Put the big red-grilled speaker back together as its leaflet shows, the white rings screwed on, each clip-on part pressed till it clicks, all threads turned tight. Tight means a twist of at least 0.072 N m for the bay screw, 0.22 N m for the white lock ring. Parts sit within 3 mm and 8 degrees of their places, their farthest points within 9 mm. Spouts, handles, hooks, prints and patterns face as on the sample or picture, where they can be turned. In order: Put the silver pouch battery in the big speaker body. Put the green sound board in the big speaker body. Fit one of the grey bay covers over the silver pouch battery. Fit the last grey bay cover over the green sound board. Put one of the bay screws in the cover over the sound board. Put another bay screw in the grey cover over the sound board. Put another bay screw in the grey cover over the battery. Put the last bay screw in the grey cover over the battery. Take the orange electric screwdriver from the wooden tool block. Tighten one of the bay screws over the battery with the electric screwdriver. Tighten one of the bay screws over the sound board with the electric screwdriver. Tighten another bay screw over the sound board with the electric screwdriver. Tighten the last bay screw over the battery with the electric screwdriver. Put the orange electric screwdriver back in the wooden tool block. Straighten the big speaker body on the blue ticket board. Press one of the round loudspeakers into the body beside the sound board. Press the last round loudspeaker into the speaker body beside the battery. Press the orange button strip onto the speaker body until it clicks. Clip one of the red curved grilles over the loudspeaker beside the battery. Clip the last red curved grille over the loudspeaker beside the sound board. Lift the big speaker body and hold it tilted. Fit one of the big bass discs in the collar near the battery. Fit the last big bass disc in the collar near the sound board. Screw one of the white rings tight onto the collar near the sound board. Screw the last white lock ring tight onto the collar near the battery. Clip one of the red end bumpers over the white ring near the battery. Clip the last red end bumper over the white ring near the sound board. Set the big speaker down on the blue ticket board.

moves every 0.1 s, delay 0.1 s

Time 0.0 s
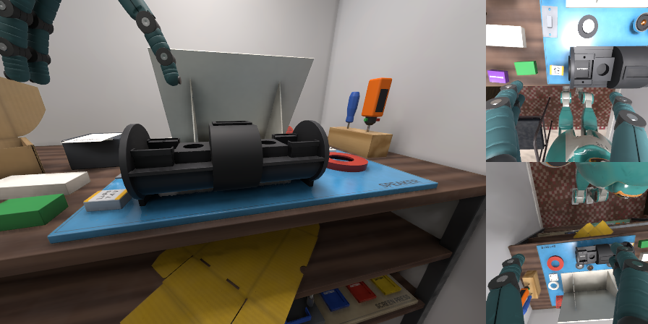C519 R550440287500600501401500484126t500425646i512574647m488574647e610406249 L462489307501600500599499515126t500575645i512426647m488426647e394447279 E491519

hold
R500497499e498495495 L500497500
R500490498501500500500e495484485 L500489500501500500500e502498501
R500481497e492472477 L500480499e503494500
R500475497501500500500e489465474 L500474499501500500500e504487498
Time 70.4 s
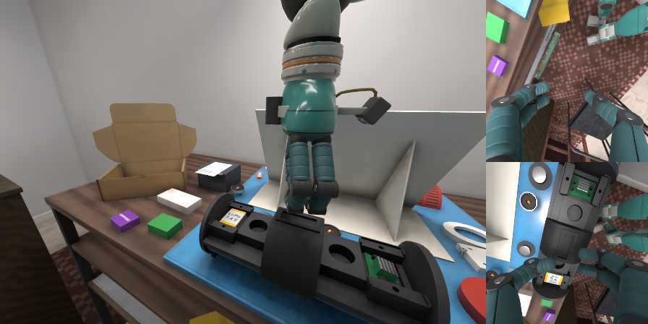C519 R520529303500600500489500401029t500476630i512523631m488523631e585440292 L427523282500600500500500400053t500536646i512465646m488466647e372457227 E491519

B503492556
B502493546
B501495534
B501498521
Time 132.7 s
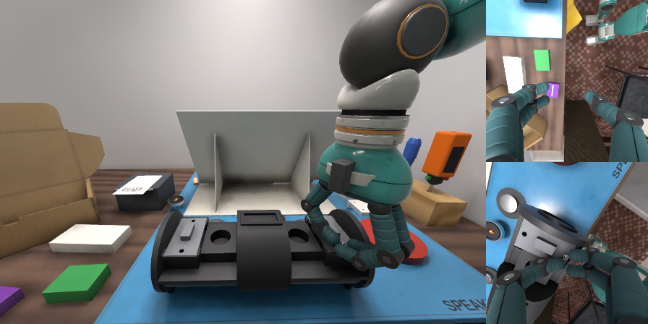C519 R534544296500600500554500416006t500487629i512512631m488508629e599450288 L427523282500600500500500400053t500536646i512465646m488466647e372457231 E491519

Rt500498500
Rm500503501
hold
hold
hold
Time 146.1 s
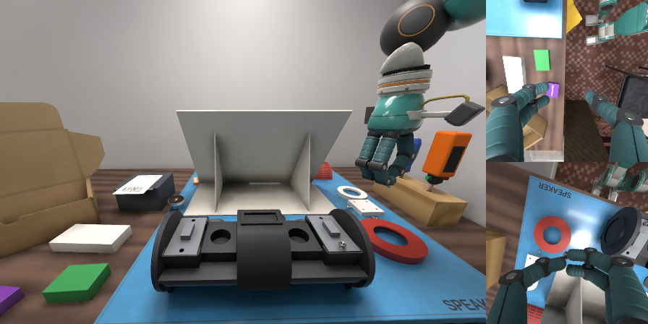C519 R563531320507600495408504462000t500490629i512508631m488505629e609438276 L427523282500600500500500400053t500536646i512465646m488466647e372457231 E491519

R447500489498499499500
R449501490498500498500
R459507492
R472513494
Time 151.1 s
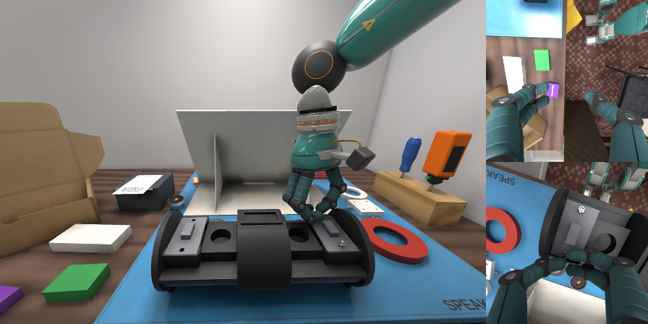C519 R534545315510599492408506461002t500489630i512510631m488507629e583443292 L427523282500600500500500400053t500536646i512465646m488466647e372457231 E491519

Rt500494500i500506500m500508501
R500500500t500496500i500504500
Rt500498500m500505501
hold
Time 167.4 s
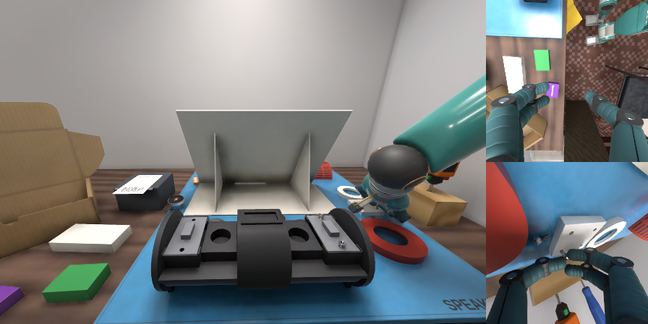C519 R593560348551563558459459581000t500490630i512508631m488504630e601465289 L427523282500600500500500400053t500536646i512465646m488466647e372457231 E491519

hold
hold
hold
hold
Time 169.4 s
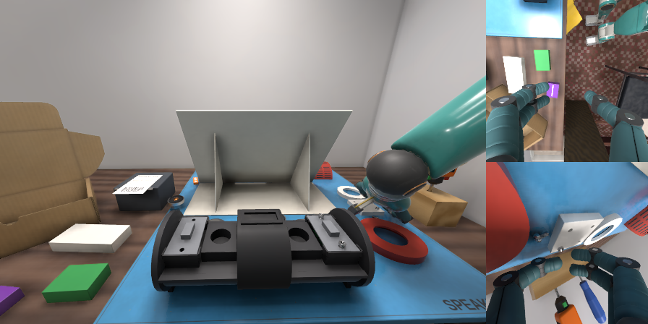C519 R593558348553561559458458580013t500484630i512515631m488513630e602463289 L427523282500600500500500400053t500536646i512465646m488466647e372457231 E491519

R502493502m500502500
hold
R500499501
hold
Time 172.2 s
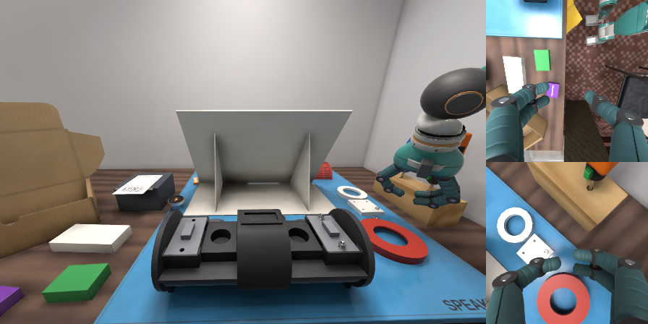C519 R596549337524593527562506422015t500483630i512515630m488515631e625462269 L427523282500600500500500400053t500536646i512465646m488466647e372457231 E491519

R496504506502534514500
R496505507502535513500
R496506507501535511500
R495506508500536511500
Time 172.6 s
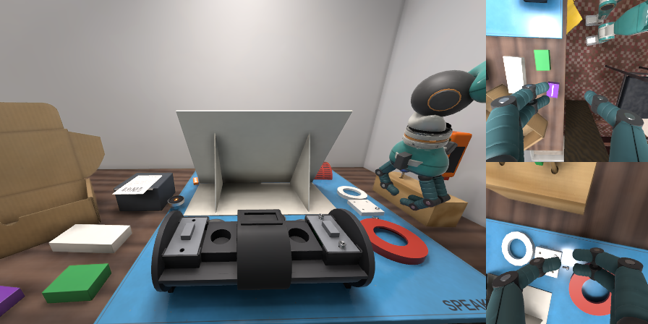C519 R595551339517597519512517402015t500483630i512515630m488515631e623464272 L427523282500600500500500400053t500536646i512465646m488466647e372457231 E491519

R495506509500536510500
R495506509499536509500
R495506509499536509500
R495506508498536508500e490506510
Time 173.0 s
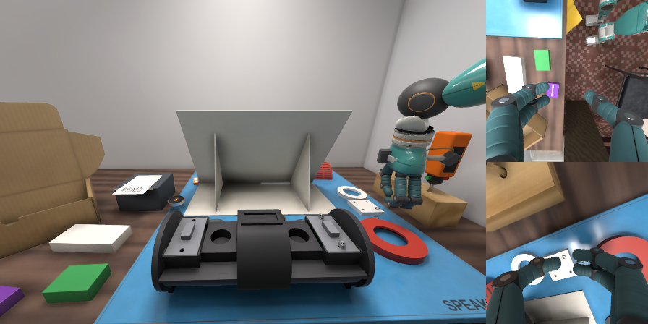C519 R592554343510599511456514411015t500483630i512515630m488515631e619468276 L427523282500600500500500400053t500536646i512465646m488466647e372457231 E491519

R495506508497536507500
R495505508497535506500
R495506507496531505500
R496504505497523504500
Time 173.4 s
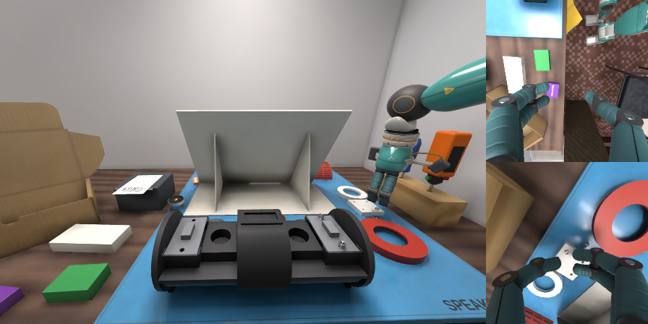C519 R590556346503600503416504447015t500483630i512515631m488515631e614472281 L427523282500600500500500400053t500536646i512465646m488466647e372457231 E491519

R498503503498514502500
R500501502499507501500
R500500501500502500500
R500500500
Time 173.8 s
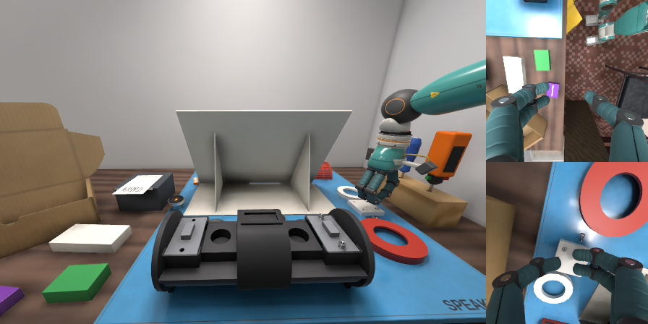C519 R589557347500600500407500464015t500483630i512515630m488515631e613473282 L427523282500600500500500400053t500536646i512465646m488466647e372457231 E491519

hold
hold
R501504500
R502508500
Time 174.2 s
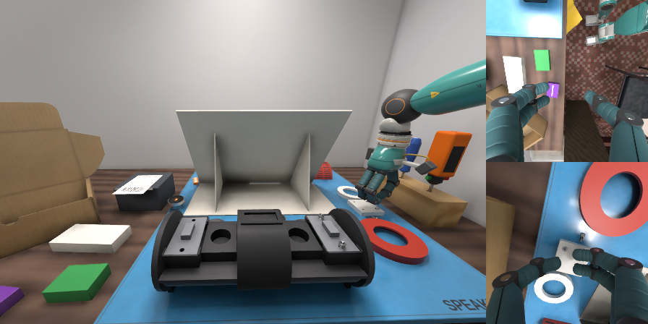C519 R590558347500600500407500463015t500483630i512515630m488515631e613473282 L427523282500600500500500400053t500536646i512465646m488466647e372457231 E491519

R502510500
R501510500
R500509500
R500507500
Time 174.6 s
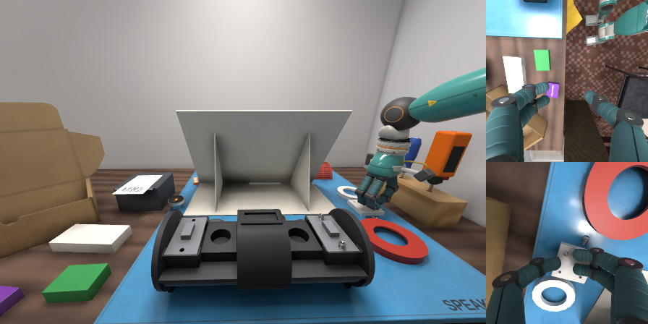C519 R590562347500600500407500463015t500483630i512515630m488515631e612475282 L427523282500600500500500400053t500536646i512465646m488466647e372457231 E491519

R500504500
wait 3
R500501500
Rt500500499
hold
R500502500
hold
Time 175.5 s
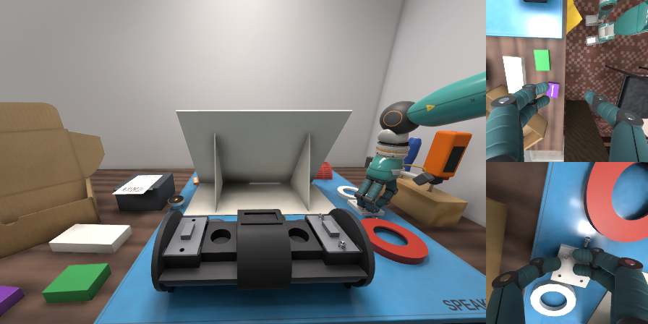C519 R590564347500600500407500463014t500484629i512515630m488515630e612476282 L427523282500600500500500400053t500536646i512465646m488466647e372457231 E491519

R500501500t500500501
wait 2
Rt500505501i500496501m500496501
hold
Rt500504500i500495500m500495500
Rt500504500i500495500m500495500
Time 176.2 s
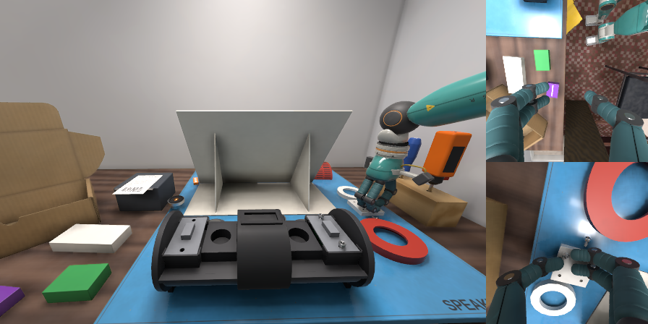C519 R590563348500600500407500463006t500488630i512512631m488511631e612476282 L427523282500600500500500400053t500536646i512465646m488466647e372457231 E491519

R500501500i500495500m500495500
Rt500503500i500495500m500495500
Rt500499500i500499500m500500499
Rt500501499i500499499m500500499
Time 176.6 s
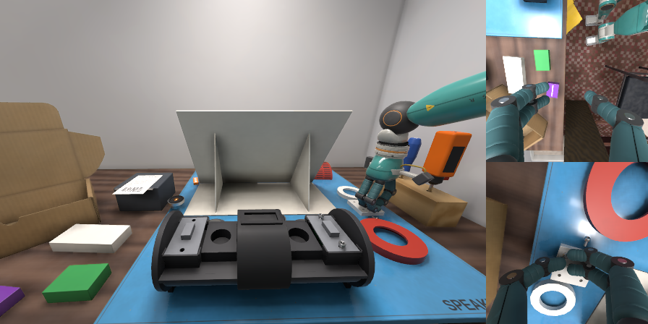C519 R590563348500600500407500463000t500490630i512508631m488507630e612476282 L427523282500600500500500400053t500536646i512465646m488466647e372457231 E491519

Rt500502498i500498498m500500499
hold
Ri500497499m500498500
Rt500502499
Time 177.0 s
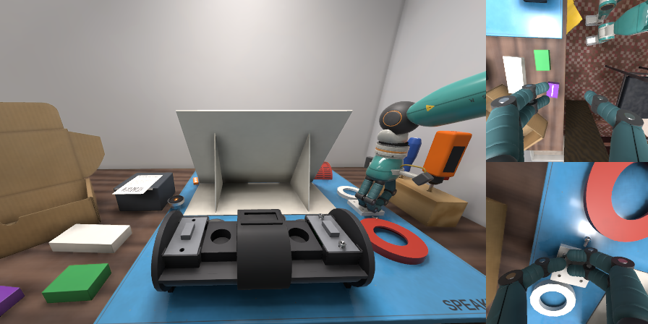C519 R590563348500600500407500463000t500490629i512508630m488507630e612476282 L427523282500600500500500400053t500536646i512465646m488466647e372457231 E491519

hold
hold
R500499500
R500497500
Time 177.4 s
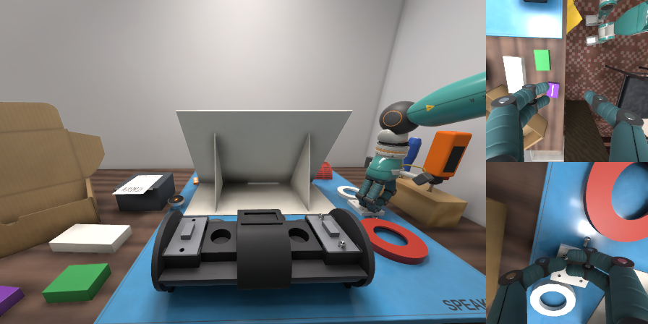C519 R590563347500600500407500463000t500490629i512508630m488505630e612476282 L427523282500600500500500400053t500536646i512465646m488466647e372457231 E491519

R500495500
R500495500
R500497500
hold
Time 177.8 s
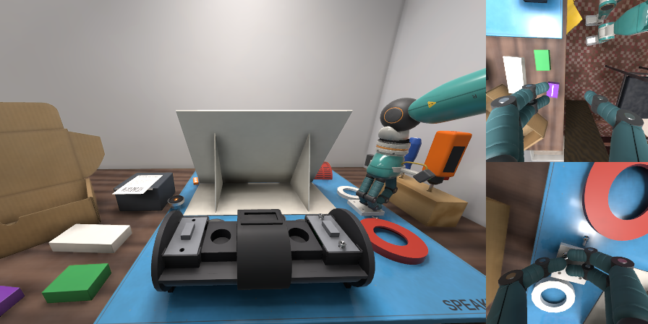C519 R590562347500600500407500463000t500490629i512508631m488505630e612475282 L427523282500600500500500400053t500536646i512465646m488466647e372457231 E491519

hold
R501495500
R501488500500498500500
R499480498500493500500t500503499i500496498
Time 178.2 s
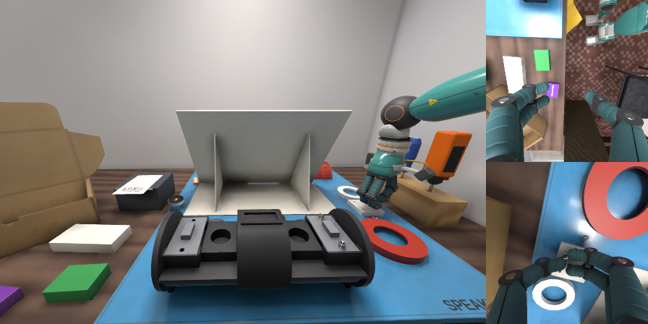C519 R590559347500600500407500462000t500491629i512508631m488505630e613474281 L427523282500600500500500400053t500536646i512465646m488466647e372457231 E491519

R496476495500486500500m500499499
R495478492501476501500i500496498
R493484489501467501500t500502499i500497498
R493487489501463501500t500501500m500501501
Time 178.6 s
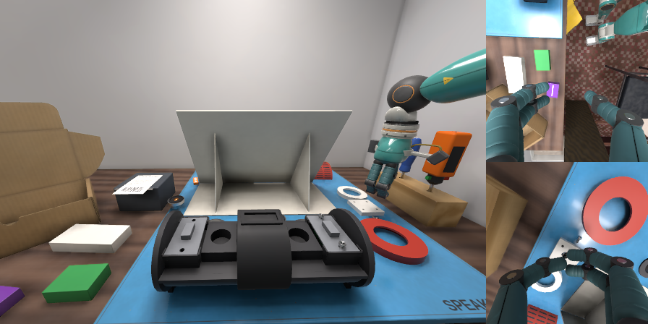C519 R588550344499600501426500433000t500491629i512508631m488505629e617469278 L427523282500600500500500400053t500536646i512465646m488466647e372457231 E491519

R493489489501463501500
R492489488501463501500m500500501
R492489488502463501500t500501499i500499500
R492489488502462501500t500502499i500499500
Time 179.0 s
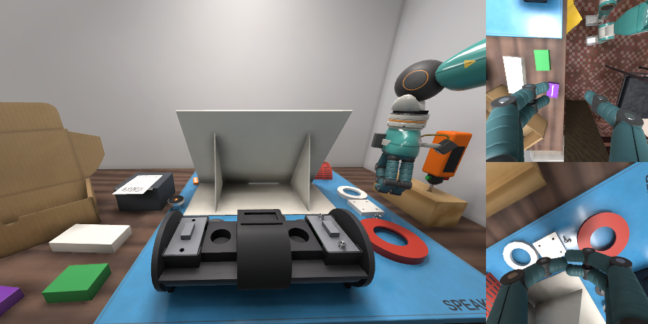C519 R584545339498600503474502403000t500492629i512505629m488505630e621466275 L427523282500600500500500400053t500536646i512465646m488466647e372457231 E491519

R494492490501470501500i500498500m500498499
R497497495500486500500t500502499
Rt500502499m500498499
R500500500
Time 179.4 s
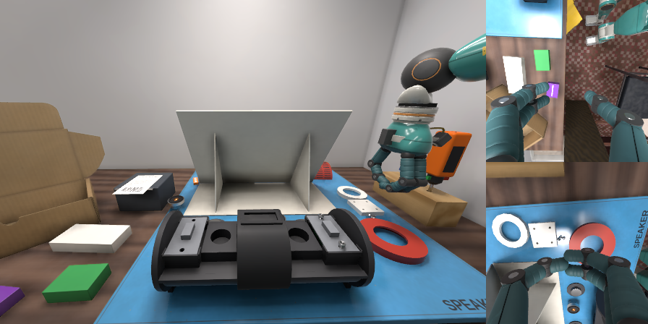C519 R583543336497600503501503400000t500494628i512504629m488504630e622465273 L427523282500600500500500400053t500536646i512465646m488466647e372457231 E491519

Ri500499500
R500501499500500500500t500499500i500501500m500501500
R499504495500498500500t500492502i500508502m500508502
R499507489500497499500t500482503i500518501m500518501
R499510483499496499500t500478501i500522501m500522501
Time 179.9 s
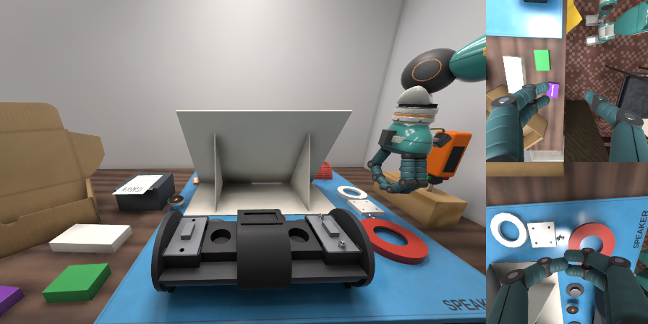C519 R582544335497600503503503400001t500489629i512508630m488508630e623465272 L427523282500600500500500400053t500536646i512465646m488466647e372457231 E491519

R499513479499495499500t500483500i500519500m500519500
R499514478500495499500
R499514478500495499500
R499514478499495499500
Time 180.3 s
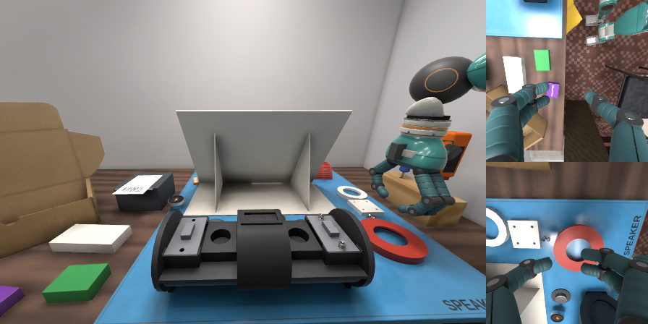C519 R582549326499600502510502401042t500470630i512529631m488529631e626465269 L427523282500600500500500400053t500536646i512465646m488466647e372457231 E491519

R498514478499494499500
R498514478499494499500
R499513479499495499500
R499510484499497500500
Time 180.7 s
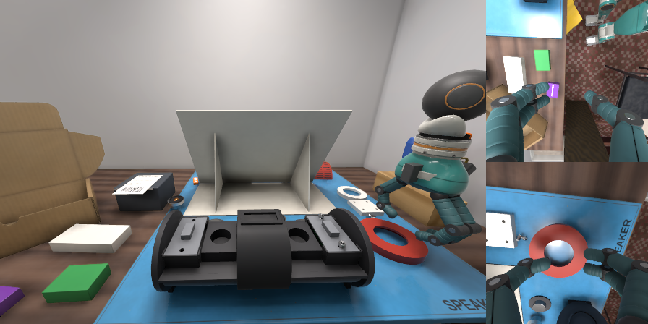C519 R581555317500600501518501402044t500469630i512530631m488530631e628466266 L427523282500600500500500400053t500536646i512465646m488466647e372457231 E491519

R499506490499498500500
R500503495
hold
hold
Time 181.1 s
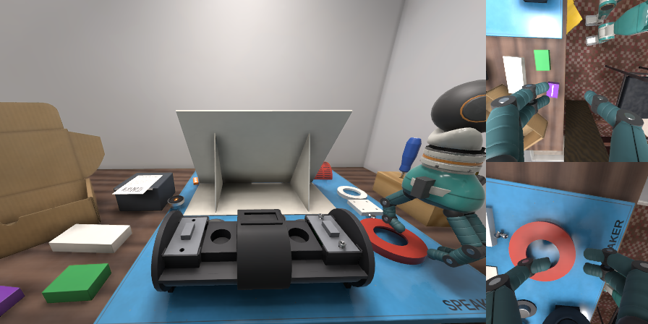C519 R581558312500600500522500402044t500469630i512530631m488530631e629467265 L427523282500600500500500400053t500536646i512465646m488466647e372457231 E491519

R499505500
R499510500
R499512500
R500512500
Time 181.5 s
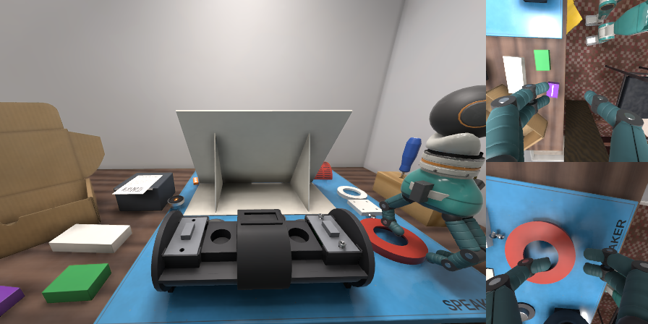C519 R581561312500600499522499402044t500469630i512530631m488530631e628469266 L427523282500600500500500400053t500536646i512465646m488466647e372457231 E491519

R501510497
R502507492
R503503488
R503501486
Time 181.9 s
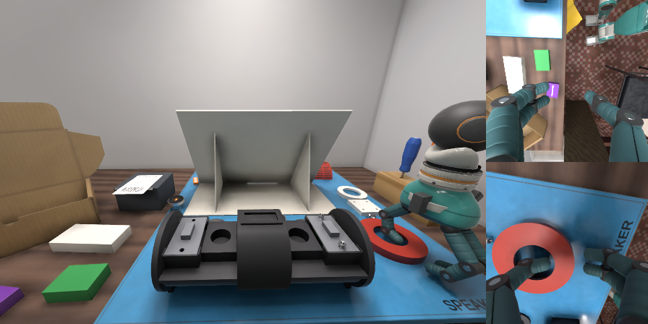C519 R581565310500600500522499402044t500469630i512530631m488530631e629469265 L427523282500600500500500400053t500536646i512465646m488466647e372457231 E491519

R503500485
R503500485
R504500485
R504500485
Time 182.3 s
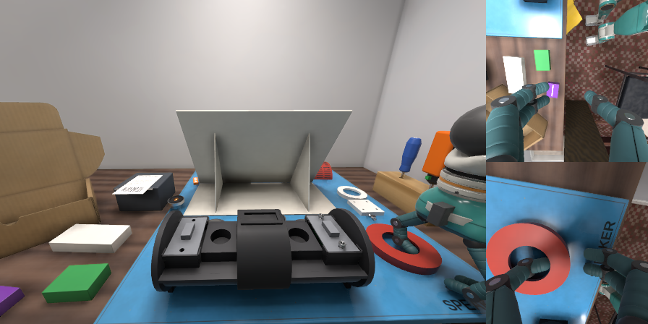C519 R582565303500600500522500402044t500469630i512530631m488530631e632468261 L427523282500600500500500400053t500536646i512465646m488466647e372457231 E491519

R503499488
R502497492
R501491497
R500484501
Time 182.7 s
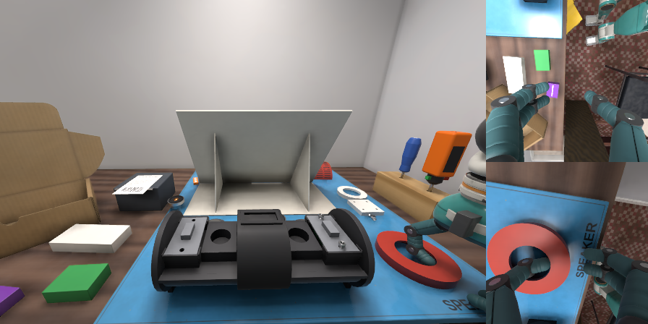C519 R584564298500600500522500402044t500469630i512530631m488530631e633466258 L427523282500600500500500400053t500536646i512465646m488466647e372457231 E491519

R499484501
R500487500
R500492500
Re499495501
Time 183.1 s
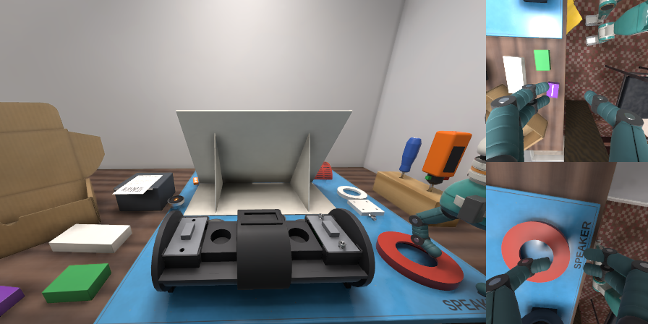C519 R583558299500600500522500402044t500469630i512530631m488530631e634463257 L427523282500600500500500400053t500536646i512465646m488466647e372457231 E491519

hold
hold
R500499505500497500500t500506500i500496500m500496500
R500498510500494500500t500514500i500488500m500488500
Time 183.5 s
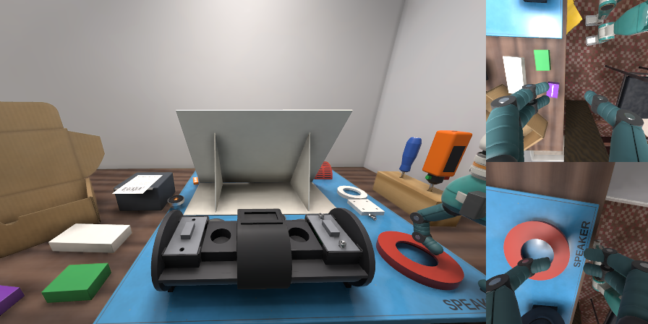C519 R583557299500600500522500402044t500469630i512530631m488530631e633462257 L427523282500600500500500400053t500536646i512465646m488466647e372457231 E491519

R499495519500489500500i500488500m500488500
R499493528500483500500t500509500i500489500m500489500
R499494538501477501500t500500498i500497498m500497498
R499496545500473501500t500495500i500497500m500497500
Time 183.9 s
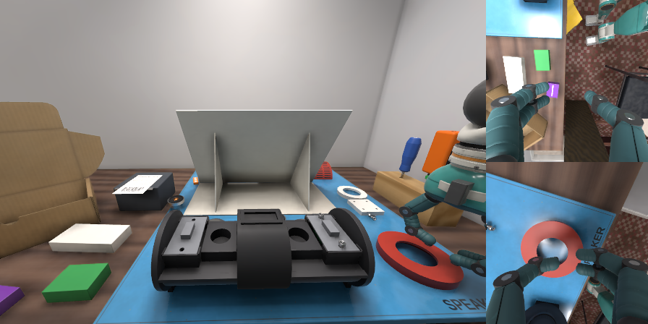C519 R583555309500600500542500409018t500483630i512517631m488517631e630464263 L427523282500600500500500400053t500536646i512465646m488466647e372457231 E491519

R499502548500471500500t500499500
R499509547501471500500t500503501
R499512540501475500500t500506497i500496498m500496498
R499511531501480500500t500511493i500490495m500490495
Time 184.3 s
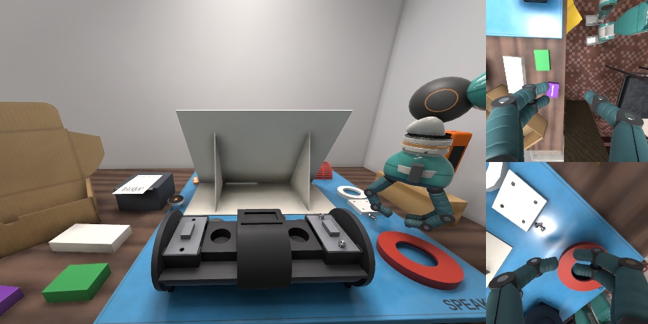C519 R583556329500600500576500435017t500482630i512516631m488516631e622471274 L427523282500600500500500400053t500536646i512465646m488466647e372457231 E491519

R500508520501486500500t500502499i500498499m500498499
R500505512501492500500t500498503i500503502m500503502
R500502505
R500501501500499500500
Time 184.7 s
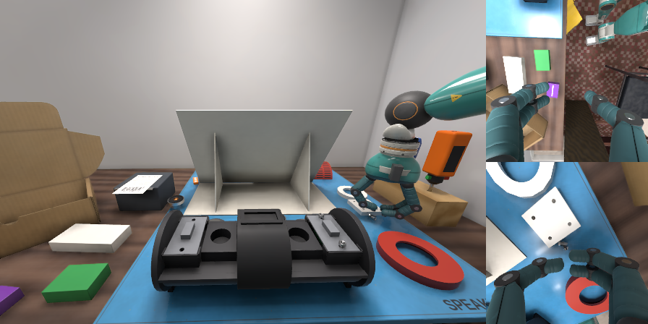C519 R583559338500600500586500449011t500485628i512513630m488513630e618474277 L427523282500600500500500400053t500536646i512465646m488466647e372457231 E491519

hold
R500500500
R500501500
R501504500500499500500
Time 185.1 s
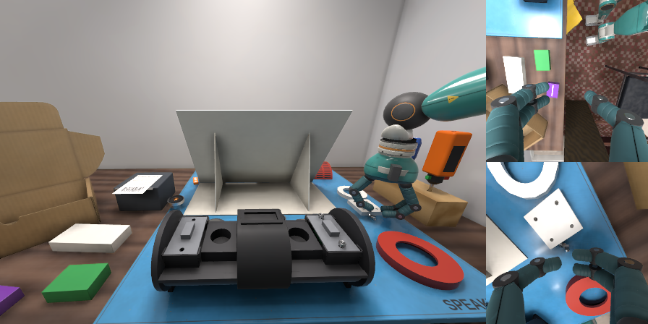C519 R583560338500600500587500450014t500484630i512515631m488515631e618474277 L427523282500600500500500400053t500536646i512465646m488466647e372457231 E491519

R501508499500497499500
R500509499e498501502
R500509500500499500500e498501502
R500508500e498503501
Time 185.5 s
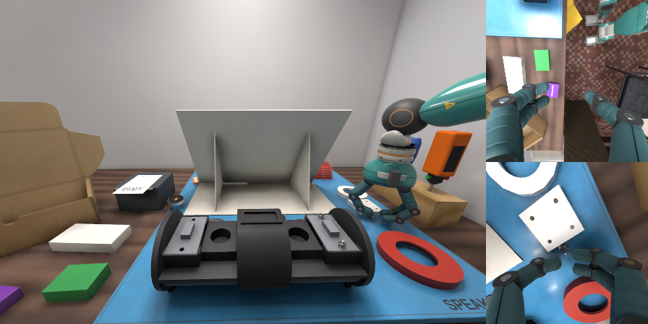C519 R583563337501600500588500452014t500484630i512515631m488515631e617475278 L427523282500600500500500400053t500536646i512465646m488466647e372457231 E491519

R500507500
R500504500
hold
R500500500
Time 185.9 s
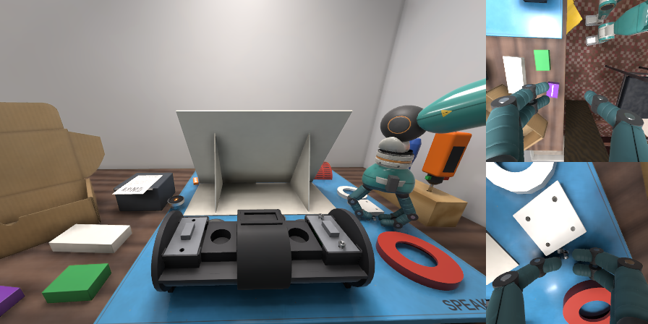C519 R583566337500600500588500452014t500484630i512515631m488515631e617476278 L427523282500600500500500400053t500536646i512465646m488466647e372457231 E491519

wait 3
R500501500
hold
R500501500
hold
hold
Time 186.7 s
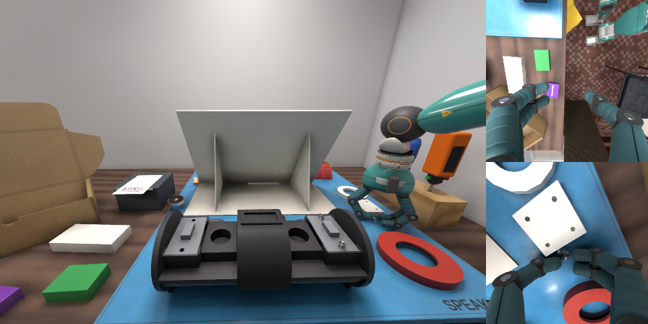C519 R583566337500600500588500452014t500484630i512515631m488515631e617476278 L427523282500600500500500400053t500536646i512465646m488466647e372457231 E491519

hold
hold
R499500500
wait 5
R500501500
hold
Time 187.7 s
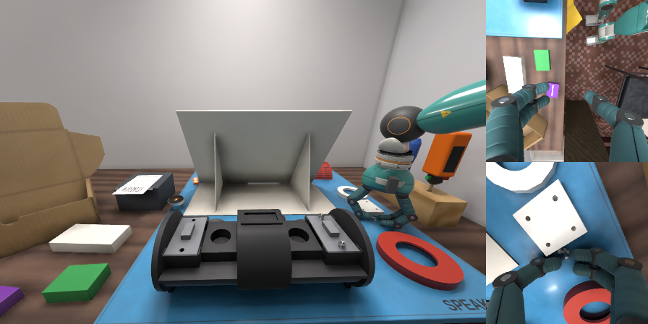C519 R583566337500600500588500452014t500484630i512515631m488515631e617476278 L427523282500600500500500400053t500536646i512465646m488466647e372457231 E491519

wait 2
Rt500506500i500495500m500495500
hold
Ri500495500m500495500
Rt500504500i500495500m500495500
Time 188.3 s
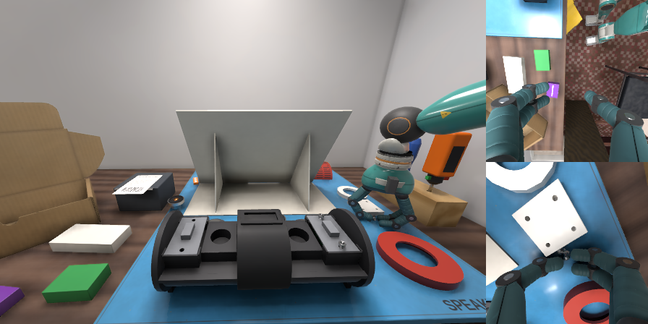C519 R583566337500600500588500452007t500488630i512512631m488512631e617476278 L427523282500600500500500400053t500536646i512465646m488466647e372457231 E491519

Rt500503500i500495500m500495500
R500501500t500499500i500500499m500495500
Rt500500499i500499499m500500499
Rt500501498m500501499
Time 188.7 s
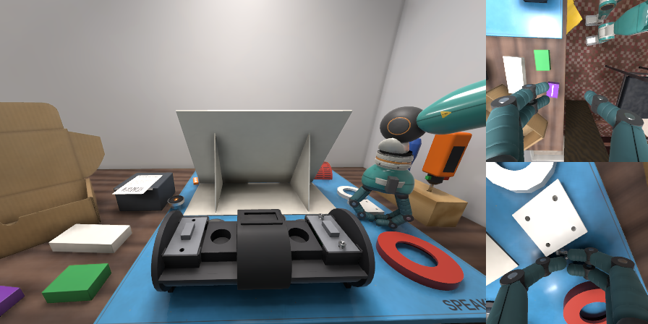C519 R583566337500600500588500452000t500490630i512509631m488506631e617476278 L427523282500600500500500400053t500536646i512465646m488466647e372457231 E491519

R500501500i500497499m500500499
Rt500502499
hold
hold
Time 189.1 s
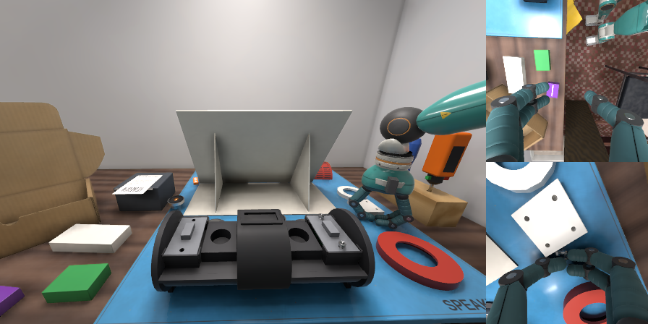C519 R583566337500600500588500452000t500491629i512509630m488506630e617477278 L427523282500600500500500400053t500536646i512465646m488466647e372457231 E491519

R500501500t500501500
hold
hold
hold
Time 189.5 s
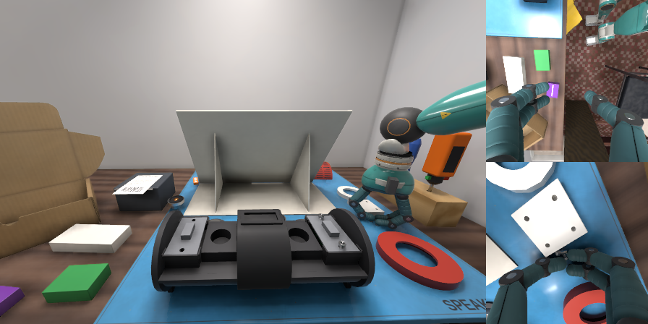C519 R583566337500600500588500452000t500491629i512509630m488506630e617477278 L427523282500600500500500400053t500536646i512465646m488466647e372457231 E491519

hold
hold
hold
R499500498
